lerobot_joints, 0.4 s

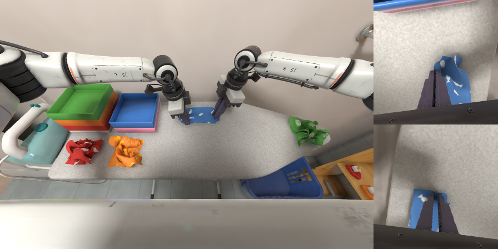R joints 87 35 -96 87 -84 75 -50, 506 -134 897, -2 18 -98, -98 -18 -1, 11. L joints 91 21 -102 92 -87 64 -20, 471 -1 896, 4 -24 -97, 100 0 4, 2. Torso joints 383. Base. Head 0 55. Camera 141 0 1341, 58 0 -82, 0 -100 0
{"right_j1.pos": 87.4, "right_j2.pos": 34.9, "right_j3.pos": -96.4, "right_j4.pos": 86.7, "right_j5.pos": -84.0, "right_j6.pos": 74.8, "right_j7.pos": -49.8, "right_grip.pos": 9, "left_j1.pos": 90.8, "left_j2.pos": 20.7, "left_j3.pos": -102.0, "left_j4.pos": 91.8, "left_j5.pos": -87.0, "left_j6.pos": 64.3, "left_j7.pos": -19.9, "left_grip.pos": 2, "t1.pos": 382.6, "forward.pos": 0.0, "left.pos": 0.0, "turn_left.pos": 0.0, "pan.pos": 0.0, "tilt.pos": 54.9}

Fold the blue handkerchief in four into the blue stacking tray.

{"right_j1.pos": 87.1, "right_j2.pos": 34.5, "right_j3.pos": -96.8, "right_j4.pos": 86.3, "right_j5.pos": -84.2, "right_j6.pos": 75.0, "right_j7.pos": -49.7, "right_grip.pos": 4, "left_j1.pos": 90.6, "left_j2.pos": 20.5, "left_j3.pos": -102.1, "left_j4.pos": 91.3, "left_j5.pos": -87.0, "left_j6.pos": 64.3, "left_j7.pos": -20.1, "left_grip.pos": 0, "t1.pos": 382.1, "forward.pos": -0.1, "left.pos": 0.1, "turn_left.pos": 0.0, "pan.pos": 0.0, "tilt.pos": 54.9}
